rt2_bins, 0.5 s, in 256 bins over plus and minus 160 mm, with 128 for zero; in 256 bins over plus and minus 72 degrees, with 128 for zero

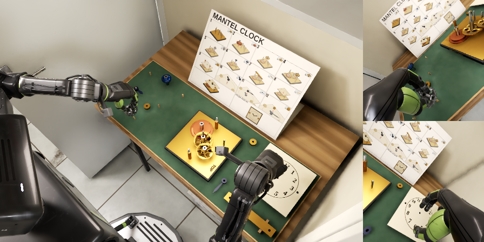R 497 -254 134, 0 -1 -100, 100 0 0, 42, tips 15 18 124, 24 75 125, 6 75 125, -10 40 66, -21 39 60. L 406 244 94, 1 1 -100, -98 18 0, 5, tips 16 -37 124, 24 -57 125, 6 -56 125, -10 -42 56, -22 -42 51. Base. Camera 153 -343 1007, 32 39 -87, 68 -73 -8

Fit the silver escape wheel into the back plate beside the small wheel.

0 128 128 128 128 128 128 143 128 128 128 128 128 128 128 128 128 128 128 128 128 128 128 134 107 134 128 128 120 255 128 128 128 128 128 128 128 128 128 128 128 128 128 128 128 128 128 128
